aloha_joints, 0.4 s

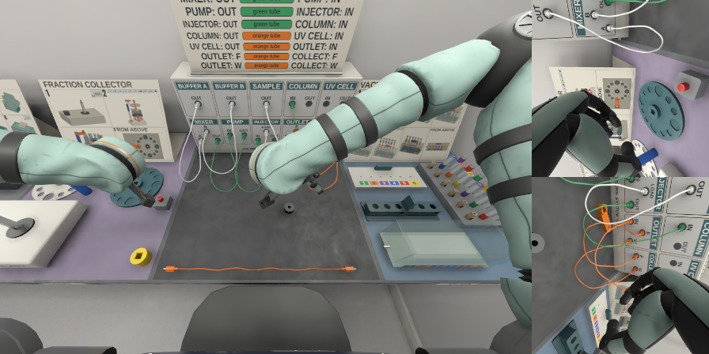R joints 114 37 -99 124 128 -136 140, 387 -132 1037, -10 -70 -70, 99 0 -13, 14, tips 14 21 91, 14 58 92, 5 36 63. L joints 112 85 -116 141 85 -111 99, 392 362 1034, -9 71 -70, -99 1 14, 14, tips 14 -21 90, 14 -58 91, 5 -37 62. Torso joints 269. Base. Head 0 46. Camera 124 1 1390, 62 0 -78, 0 -100 0
[1.962, 1.484, -2.033, 2.455, 1.483, -1.940, 1.731, 0.17, 0.014, -0.021, 0.090, 0.014, -0.058, 0.091, 0.005, -0.037, 0.062, 1.989, 0.648, -1.730, 2.163, 2.228, -2.372, 2.438, 0.17, 0.014, 0.021, 0.091, 0.014, 0.058, 0.092, 0.005, 0.036, 0.063, 0.269, 0.000, 0.000, 0.000, 0.001, 0.802]

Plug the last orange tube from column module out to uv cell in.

[1.980, 1.483, -2.036, 2.484, 1.508, -1.975, 1.768, 0.17, 0.014, -0.021, 0.090, 0.014, -0.057, 0.091, 0.005, -0.037, 0.061, 2.003, 0.658, -1.737, 2.194, 2.236, -2.366, 2.457, 0.18, 0.014, 0.020, 0.091, 0.014, 0.058, 0.092, 0.005, 0.036, 0.062, 0.270, -0.028, -0.017, 0.000, 0.001, 0.802]
